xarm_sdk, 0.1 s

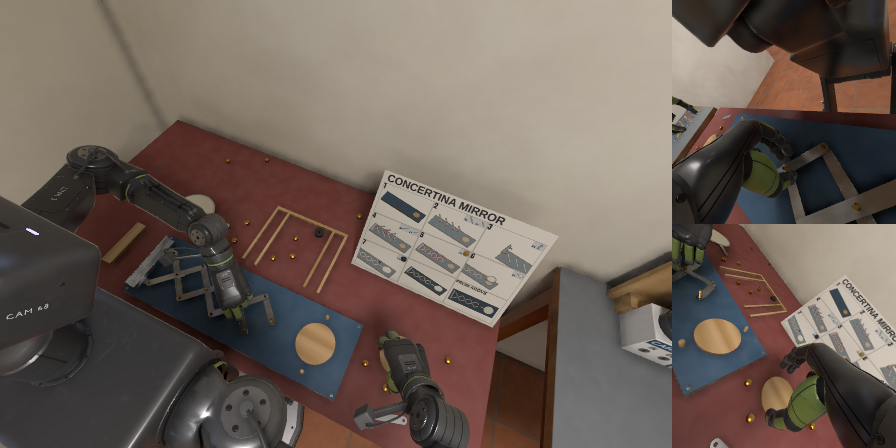R 238 -393 130, 2 1 -100, 88 48 2, 62, tips 15 9 124, 24 86 125, 6 86 125, -10 40 66, -21 39 60. L 226 3 40, -1 -4 -100, 67 74 -4, 20, tips 15 -30 124, 24 -64 125, 6 -65 125, -10 -41 63, -22 -40 56. Base. Camera 77 -300 838, 52 18 -84, 41 -91 6
right.set_servo_cartesian([237.6, -393.4, 129.6, 178.7, -0.1, 118.9])
right.set_gripper_position(552)
right.move_thumb(15.3, 8.5, 124.3)
right.move_index(23.9, 85.7, 125.2)
right.move_middle(6.4, 86.0, 125.3)
right.move_ring(-9.9, 40.4, 65.8)
right.move_little(-21.3, 39.3, 59.6)
left.set_servo_cartesian([225.9, 3.0, 39.6, -177.9, 0.9, 138.2])
left.set_gripper_position(175)
left.move_thumb(15.3, -29.6, 124.4)
left.move_index(24.1, -63.9, 125.1)
left.move_middle(6.0, -64.9, 124.8)
left.move_ring(-10.3, -41.1, 62.8)
left.move_little(-21.5, -39.6, 56.4)
base.move(0.0, 0.0, 0.0)

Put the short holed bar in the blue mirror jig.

right.set_servo_cartesian([198.8, -421.6, 106.6, 178.7, -0.2, 113.9])
right.set_gripper_position(364)
right.move_thumb(15.3, 20.5, 124.3)
right.move_index(23.9, 72.7, 125.2)
right.move_middle(6.4, 74.0, 125.3)
right.move_little(-21.1, 39.4, 59.7)
left.set_servo_cartesian([225.4, 4.3, 50.9, -177.9, 0.9, 138.7])
left.set_gripper_position(198)
left.move_thumb(15.5, -28.2, 124.3)
left.move_index(24.1, -64.9, 125.1)
left.move_middle(6.0, -65.9, 124.7)
left.move_ring(-10.3, -40.9, 64.2)
left.move_little(-21.5, -39.7, 58.4)
